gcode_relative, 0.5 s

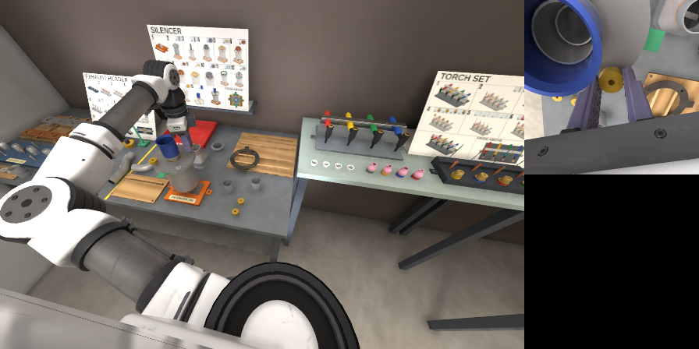R 673 360 212, 0 1 -100, 91 41 0, 24. Base. Head 11 49. Camera 247 15 609, 65 13 -75, 20 -98 0

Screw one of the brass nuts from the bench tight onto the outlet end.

G91 G1 X-0.4 Y0.7 Z-0.1 A-0.1 B0.2 C-13.9 S34.5
